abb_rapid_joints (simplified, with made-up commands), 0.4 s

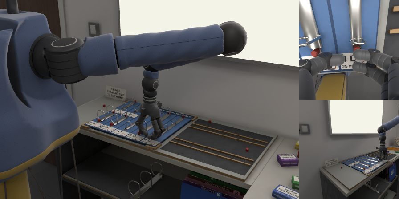R joints 100 49 -121 132 -69 -7 -93, 513 -256 816, -6 0 -100, -15 -99 1, 15, tips 0 -20 159, 15 17 155, -15 17 160. Torso joints 685. Base. Camera -735 -1113 1599, 77 52 -36, 56 -83 -1
MoveAbsJ [100.0,49.1,-121.2,131.8,-68.7,-7.3,-92.5], v10, fine, tool0;
g_MoveTo 14.6;
Set_thumb [0.0,-20.0,159.0];
Set_index [15.2,16.6,154.7];
Set_middle [-15.2,17.5,159.9];
Set_torso [684.7];
Set_base [0.0,0.0,0.0];

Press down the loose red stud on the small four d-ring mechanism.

MoveAbsJ [98.8,49.3,-121.4,130.7,-67.6,-7.3,-94.0], v20, fine, tool0;
g_MoveTo 17.2;
Set_thumb [0.0,-19.9,159.0];
Set_index [15.2,21.7,166.9];
Set_middle [-15.2,17.2,159.6];
Set_torso [683.3];
Set_base [0.0,0.1,0.0];
